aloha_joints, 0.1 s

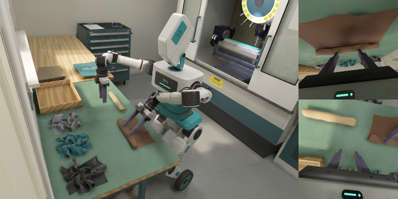R joints 105 42 -86 90 -79 103 -119, 487 -222 133, 0 1 -100, 19 98 1, 51. L joints 114 21 -118 131 46 -73 113, 463 36 43, 71 -14 -69, 19 98 0, 79. Torso joints 229. Base. Camera 1052 808 837, -59 -62 -51, -75 65 8
[1.982, 0.359, -2.057, 2.294, 0.808, -1.270, 1.976, 0.62, 1.828, 0.734, -1.500, 1.579, -1.370, 1.805, -2.075, 0.40, 0.229, 0.000, 0.000, 0.000]

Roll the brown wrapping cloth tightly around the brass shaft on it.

[1.983, 0.361, -2.056, 2.293, 0.809, -1.268, 1.973, 0.62, 1.828, 0.734, -1.500, 1.579, -1.370, 1.805, -2.075, 0.40, 0.229, 0.000, 0.000, 0.000]
